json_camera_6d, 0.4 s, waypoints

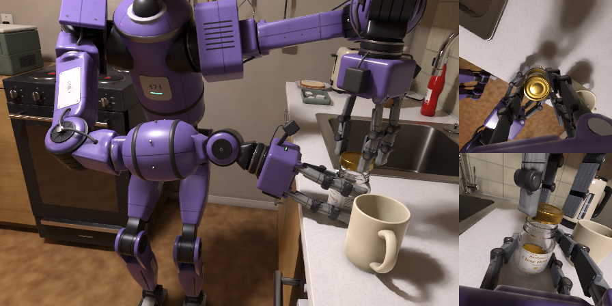R 222 74 633, 93 35 -11, -25 39 -89, 67. L 229 -4 599, -5 91 42, 60 36 -72, 52. Camera 366, 5 -91 -42
{"right": {"position": [0.222, 0.074, 0.633], "rotation": [0.266, -0.852, -0.451, -0.248, 0.392, -0.886], "gripper": 0.067}, "left": {"position": [0.229, -0.004, 0.599], "rotation": [0.800, -0.213, 0.561, 0.598, 0.360, -0.716], "gripper": 0.052}}

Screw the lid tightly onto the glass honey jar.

{"right": {"position": [0.222, 0.074, 0.633], "rotation": [0.264, -0.851, -0.454, -0.248, 0.395, -0.884], "gripper": 0.055}, "left": {"position": [0.229, -0.002, 0.601], "rotation": [0.800, -0.213, 0.561, 0.598, 0.360, -0.716], "gripper": 0.042}}
